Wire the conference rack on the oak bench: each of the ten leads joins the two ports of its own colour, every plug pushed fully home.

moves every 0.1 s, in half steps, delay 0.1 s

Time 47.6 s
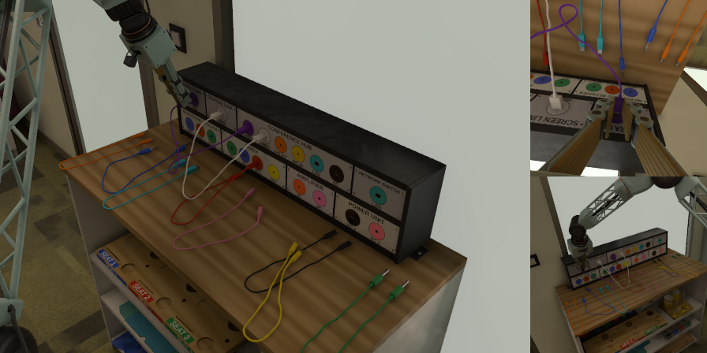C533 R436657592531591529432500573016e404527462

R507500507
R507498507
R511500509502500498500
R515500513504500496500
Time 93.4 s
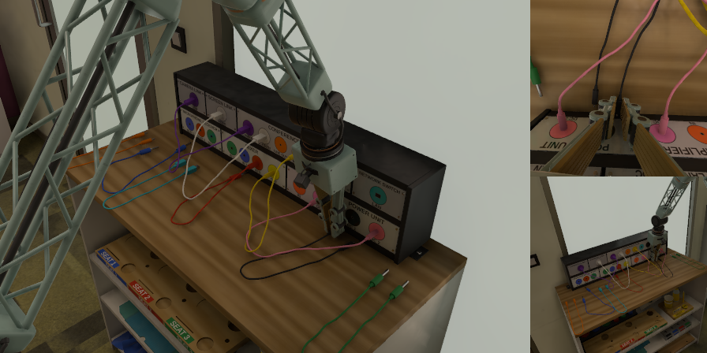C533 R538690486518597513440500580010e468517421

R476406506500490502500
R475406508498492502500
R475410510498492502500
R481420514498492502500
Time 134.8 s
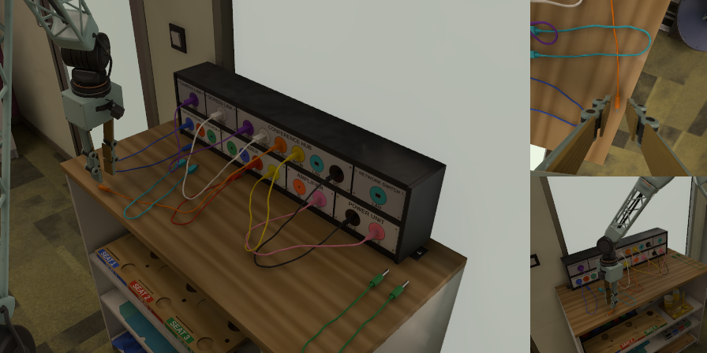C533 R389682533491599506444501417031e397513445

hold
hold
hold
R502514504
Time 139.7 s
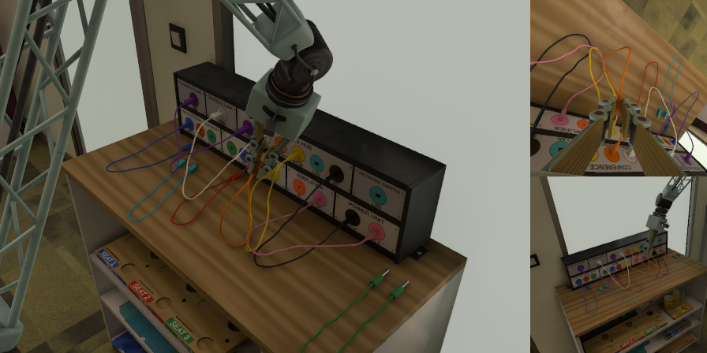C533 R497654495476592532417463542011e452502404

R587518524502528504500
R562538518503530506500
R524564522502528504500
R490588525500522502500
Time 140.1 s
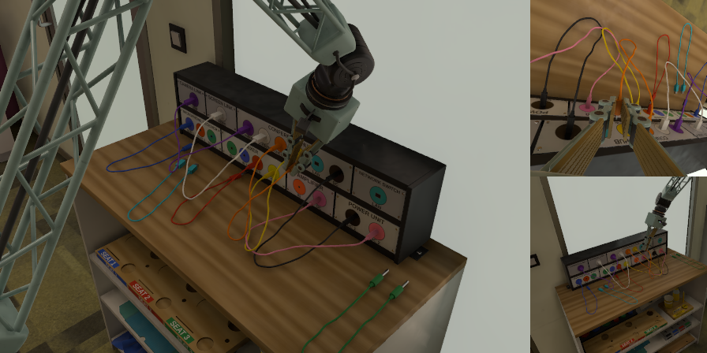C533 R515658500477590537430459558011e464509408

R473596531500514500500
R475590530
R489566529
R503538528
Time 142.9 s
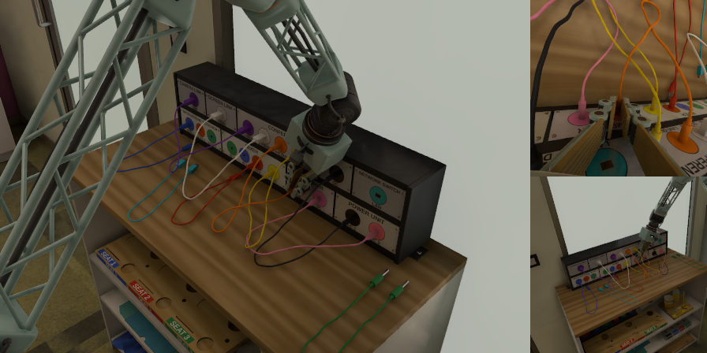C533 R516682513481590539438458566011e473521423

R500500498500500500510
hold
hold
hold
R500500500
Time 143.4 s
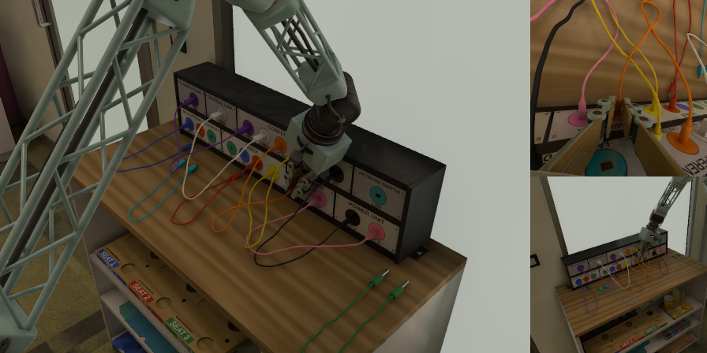C533 R516682513481590539438458566021e473521423

hold
R500498498
R501482490
R502462478
R505438463
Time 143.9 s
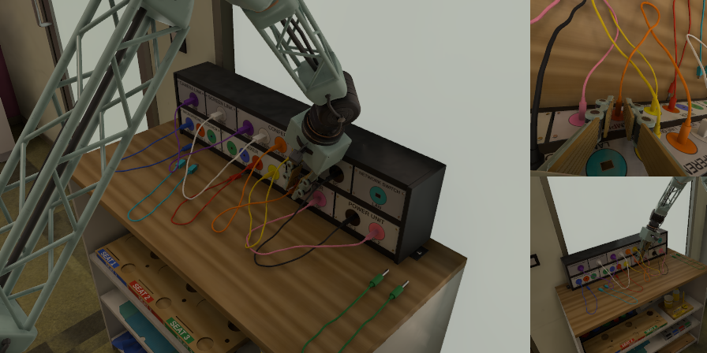C533 R516681512481590539438458566021e473520422

R506420455498498498507
R504408457496496496500
R499406468493492495500
R482416496491490493500
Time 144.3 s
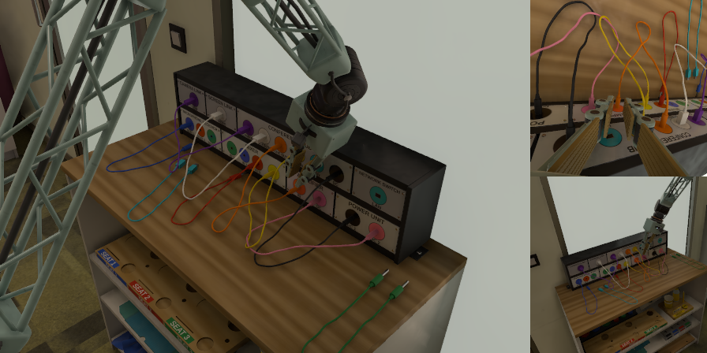C533 R517664504482590539437459566022e465511411

R456432528491490493500
R435464554491490493500
R421492563493490493500
R416504570493492493500
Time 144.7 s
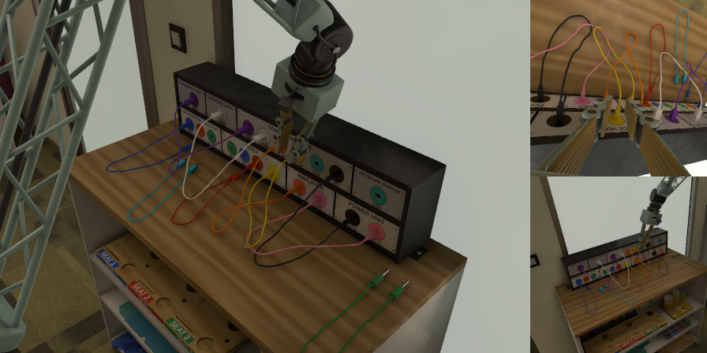C533 R509650507485593533430467563028e454505409

R416504566495492494500
R416504566495492494500
R416506566495492494500
R416504568497492494500
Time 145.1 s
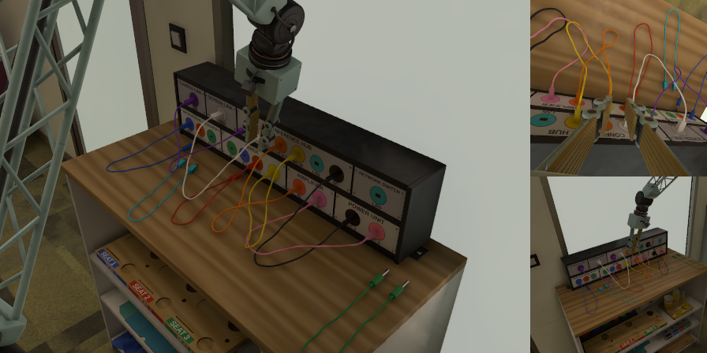C533 R491650522489596527425474560028e444505418

R418504568497492494500
R418504566497492494500
R418504566497492494500
R418504566497492494500
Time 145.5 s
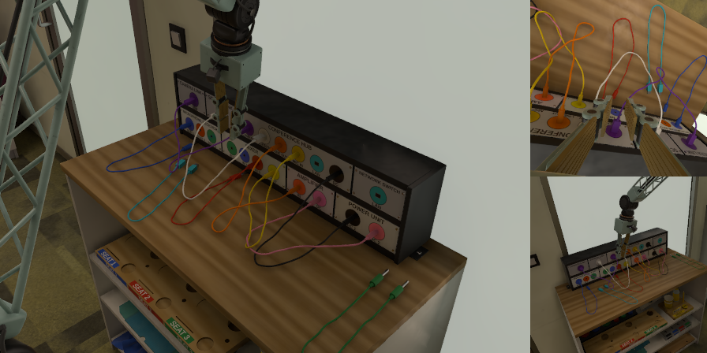C533 R472651537493597522420481557028e435508428

R416506568497490494500
R418508566497492494500
R420512566497492494500
R435540558495490494500
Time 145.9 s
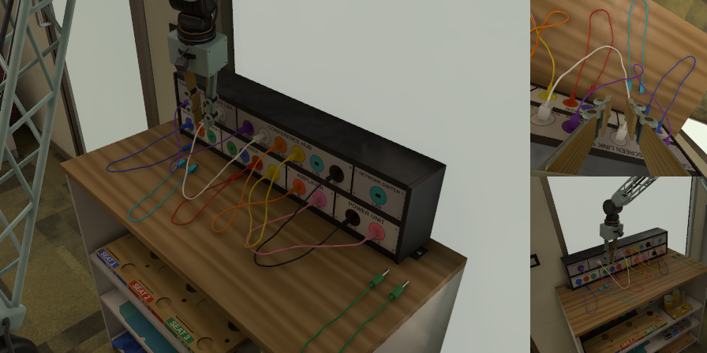C533 R454652552498598518416488552028e425512439

R458570546495490492500
R483594534497490494500
R502602518497492494500
R511602509497494494500
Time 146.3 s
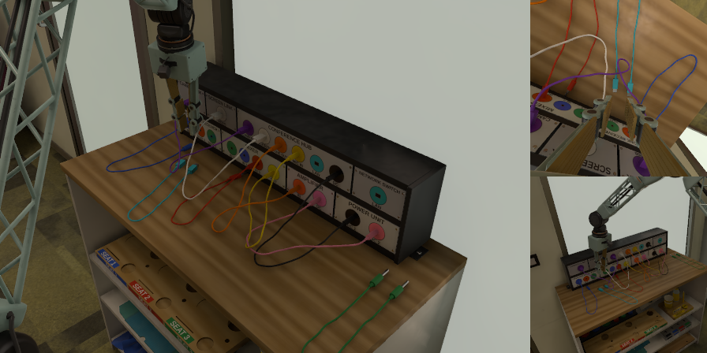C533 R444666563502599513411496546028e420522453

R509594507500494496500
R503566488502496498500
R495540470502498498500
R491520463
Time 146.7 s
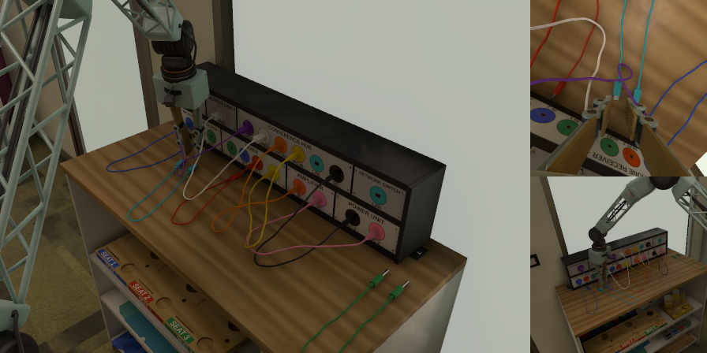C533 R445686564505599510410500543028e422530463

R491516467
R494508478
R497500492
hold
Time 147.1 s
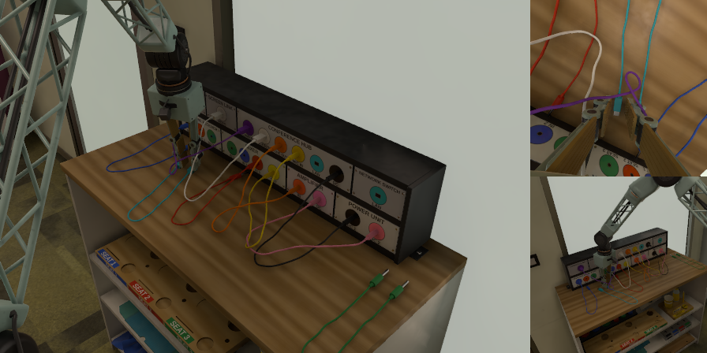C533 R443689557506599512409500542028e420528460

hold
hold
hold
hold
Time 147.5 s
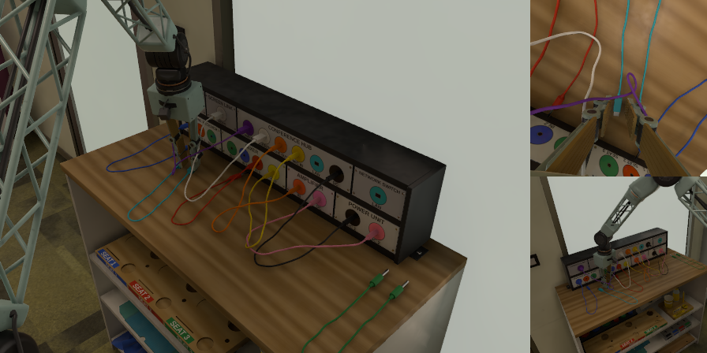C533 R443689557506599511409500542028e420528460

R502502500
R502512502
R505522506
R502524504
R502520500
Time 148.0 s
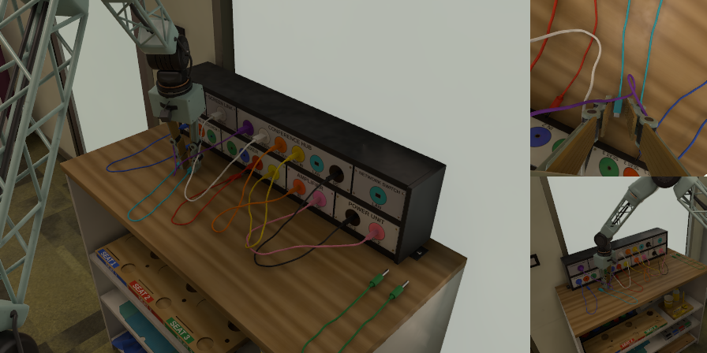C533 R443692557505599511409500542028e421529462

R500512500
hold
hold
R500504500500498500490
R500504500500498500490
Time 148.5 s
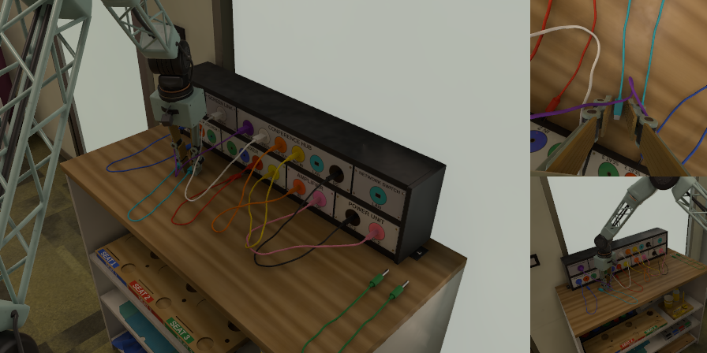C533 R444694558505599511409500542028e421531463

R500504500500500500490
hold
R500502500500500500483
hold
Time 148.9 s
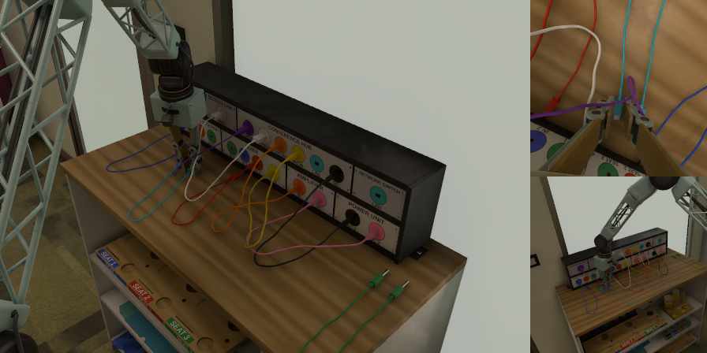C533 R444694558505599511409500542018e421531463

hold
hold
hold
hold
R498480498
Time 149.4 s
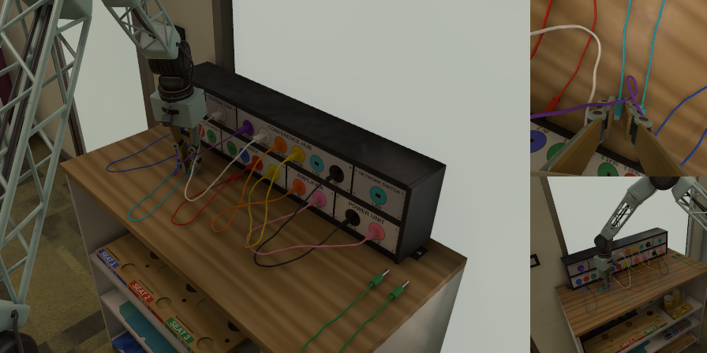C533 R444694558505599511409500542014e422531463

R498456496500502500500
R495424494500504500500
R493408493500506500500
R477412472498508500500
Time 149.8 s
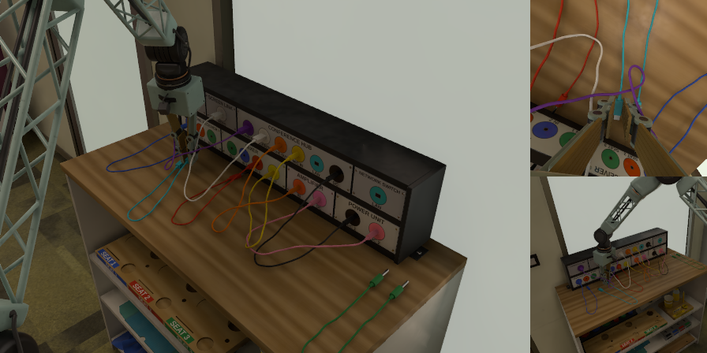C533 R443682557505599511410500544014e420526458

R461434449498508500500
R445472431498506500500
R438504419498506500500
R444530415496508500500
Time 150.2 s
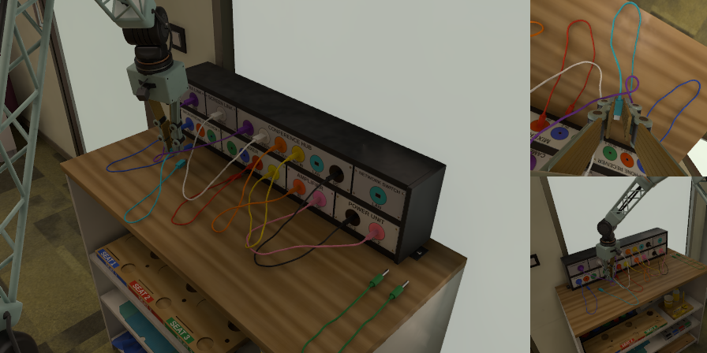C533 R434671545507599512413500549014e414515445

R460538411496508502500
R496536410496510504500
R534524407496510504500
R553518397492508505500
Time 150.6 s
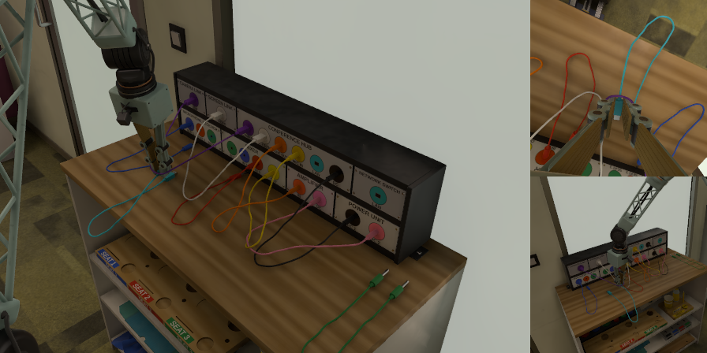C533 R432677526508599514417498555014e412507434

R560518386490504503500
R496498500500500500500 B500500500
R474500519
R483512494
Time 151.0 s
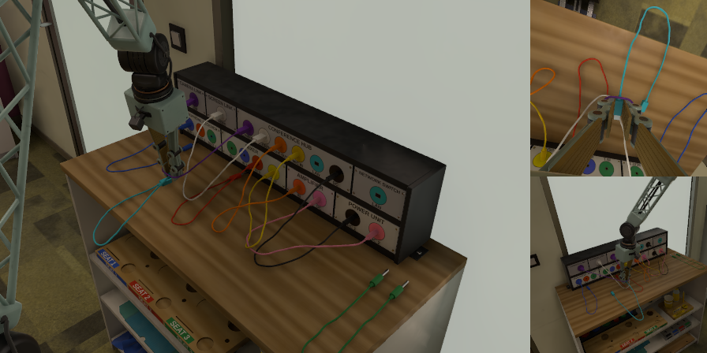C533 R436676525505599516420494560014e416505431

hold
hold
R499508486
R499504488
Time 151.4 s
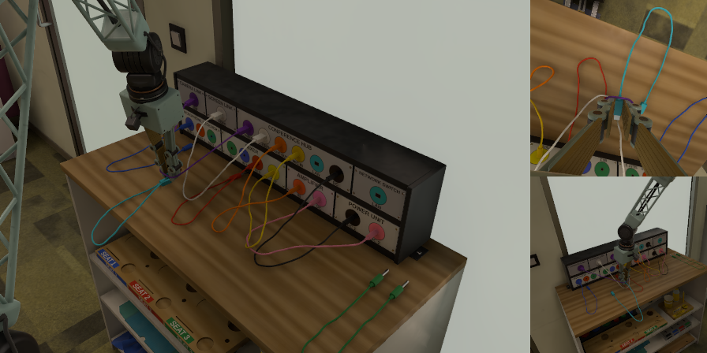C533 R436676524507598516419496559014e414506431

R499506492
R499504492
R499504494498498500500
R499502494
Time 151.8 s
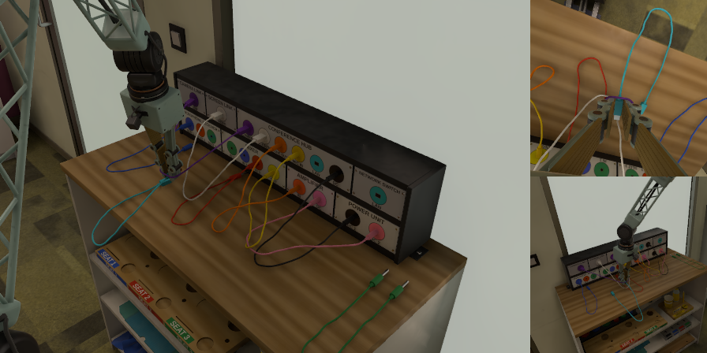C533 R436676524507599516419496558014e415506432

R500504496
R502502498
R502502498
R502502498
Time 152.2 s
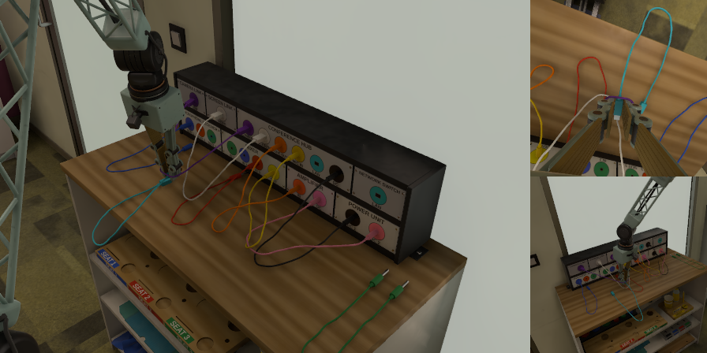C533 R436676525507599516419496558014e415506432

R498504504
R494508519496500500500
R490518539494500499500
R486530562492502499500
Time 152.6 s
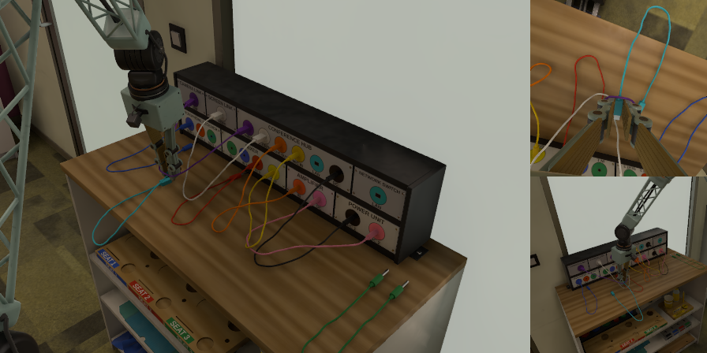C533 R435677527507599514419497559014e415508435

R488544563492504499500
R504560542496502500500
R514566517
R512554503
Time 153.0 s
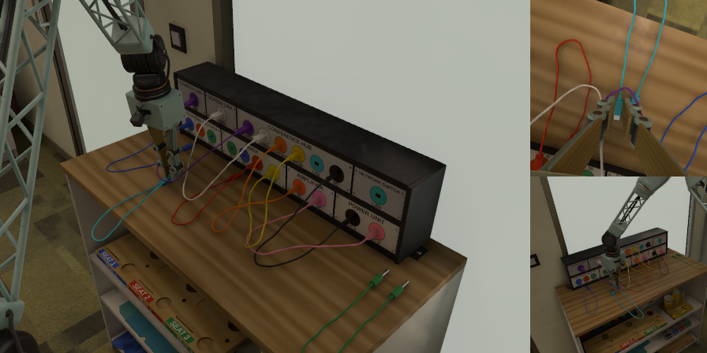C533 R435690539507599507420502560014e415520452

R506532497504500500510
R502512498
R500504500
hold
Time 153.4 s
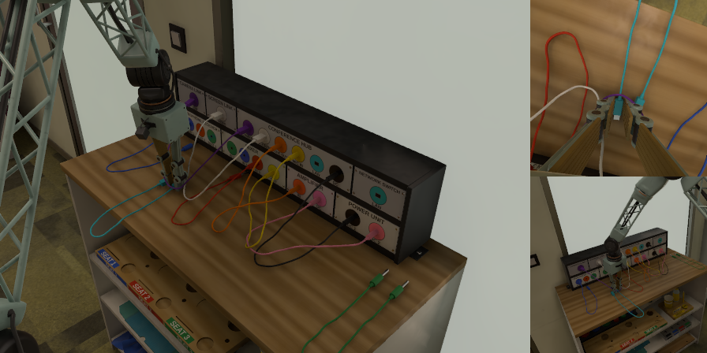C533 R436694538507599509420501560022e416522454

hold
hold
R500494500
R500472500
R500446502
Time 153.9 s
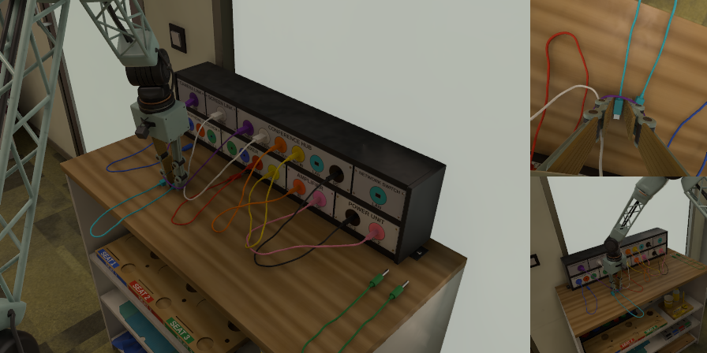C533 R436693538507599509420501560024e416521454

R501418510
R502404522500500500519
R502402540500504500500
R500414562500506500500
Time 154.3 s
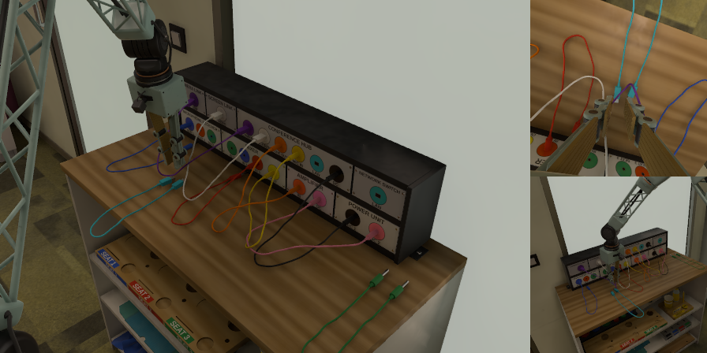C533 R436674542508599510420500560027e415515446

R497428581498510500500
R496438591500512500500
R497444597500510500500
R497444595502510500500
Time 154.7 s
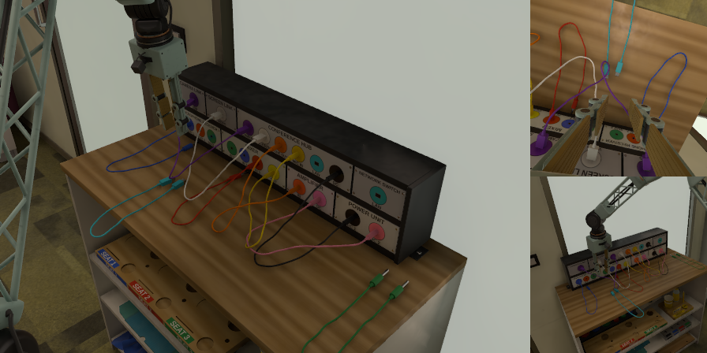C533 R436658559508599508425501566044e413517449

R497448595502512500500
R498452583504510500500
R500466562504506498500
R500478538504504498500
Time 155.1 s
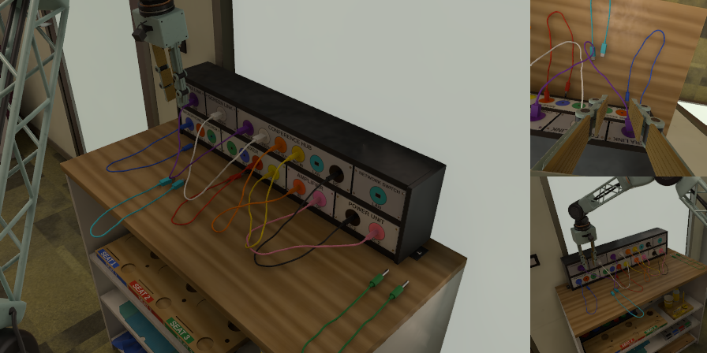C533 R435647578508599507430501571044e413526459

R498492518
hold
hold
hold
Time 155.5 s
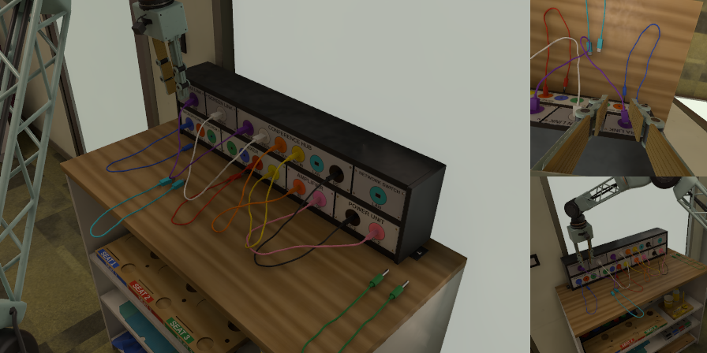C533 R435645581509599507431501572044e413528462

R501502512504490498484
R504504522508478495500
R506504526511472493500
R506504526513470493500
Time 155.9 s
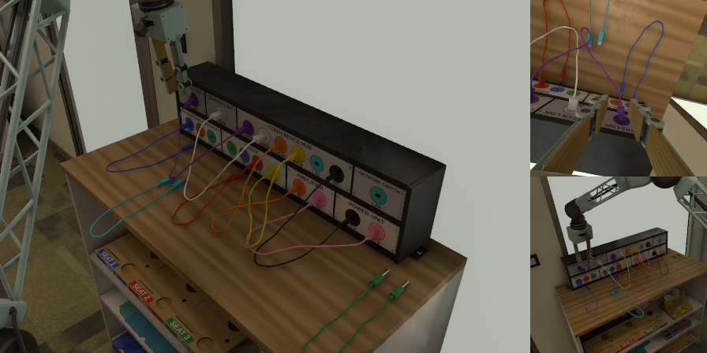C533 R436645584511599512424500564038e412528462

R506514526512474495500
R510530523508480495500
R512550521506490497500
R512558517
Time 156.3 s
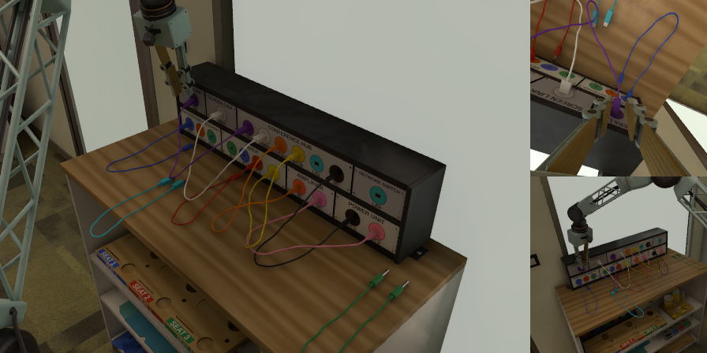C533 R437650589512597520413500550028e413528462

R511552513
R507534507
R504514502
hold
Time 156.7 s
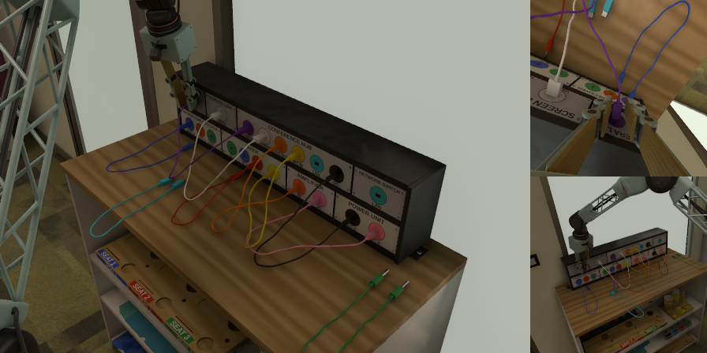C533 R439660592511597521413499550027e414532466

hold
R500500500500500500472
hold
hold
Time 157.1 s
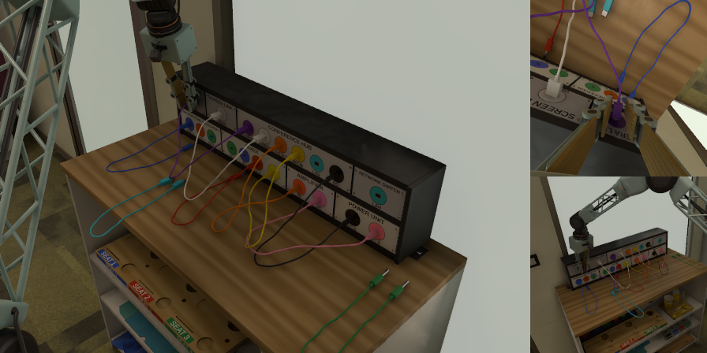C533 R439660592511597521413499550022e414532466

hold
hold
hold
hold
hold
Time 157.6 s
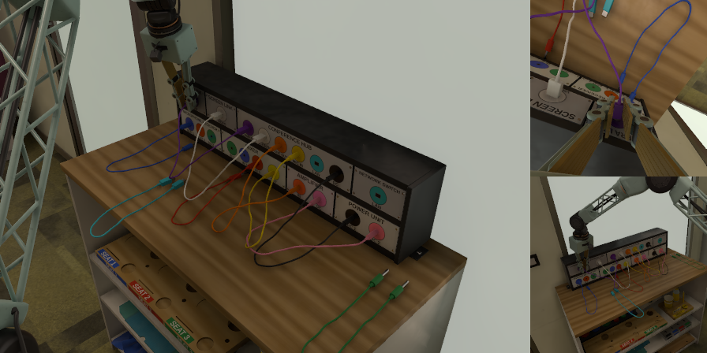C533 R440660592512597521414499550016e415532466

R496498504498510500500
R492498505496520502500
R493498507498524504500
R493498507501524506500
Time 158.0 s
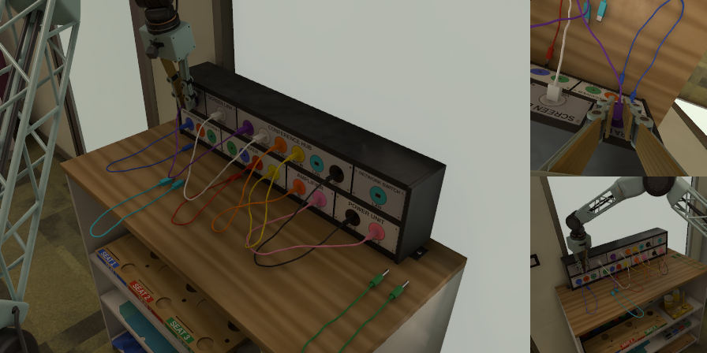C533 R439660592513598516419501559016e414535469

R495498507499524506500
R495498507498522502500
R496500504502514500500
R498500502502504502500
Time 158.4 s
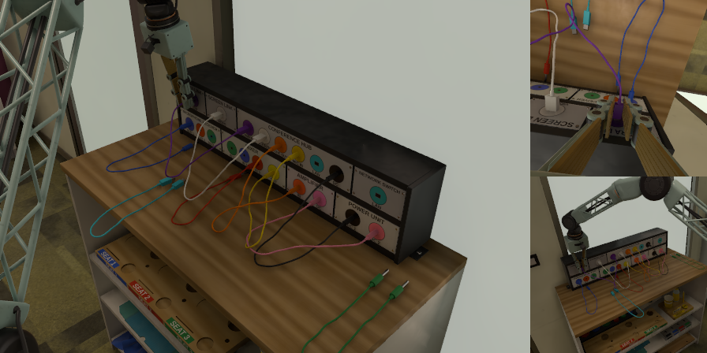C533 R438660593513598512431501572016e413539472

R500500502
hold
hold
R505500508502500496500
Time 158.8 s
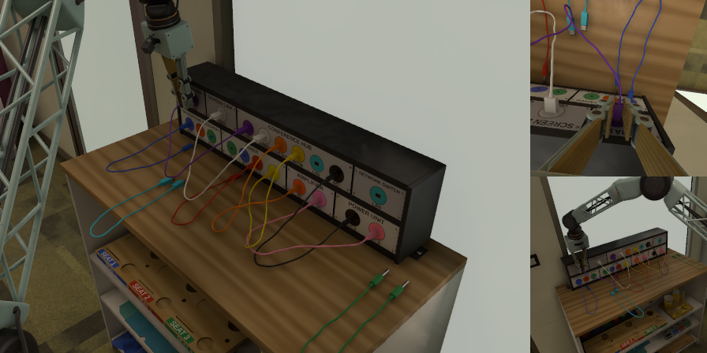C533 R438659593512599512432499573016e414538472

R511500515504498498500
R518500520506498497500
R522500526506498495500
R520500524506498495500
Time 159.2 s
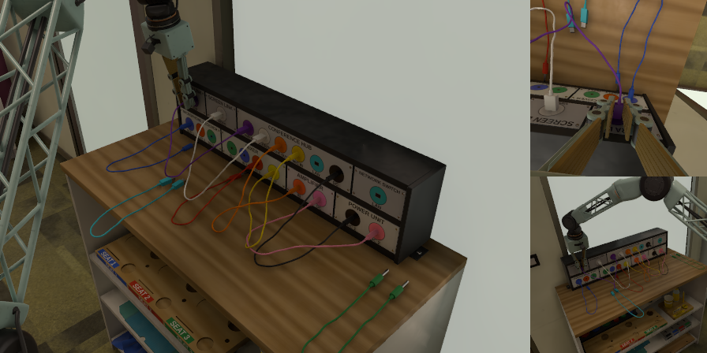C533 R439660594513598513432500573016e413539472

hold
R507500513506498497500
R494500503502500500500
R494500499500500502500
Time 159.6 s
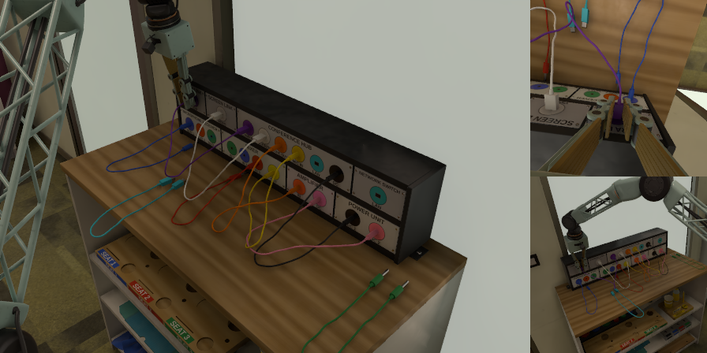C533 R439660594513598512431500573016e414539473

hold
R500500498
hold
R498500498500500500510
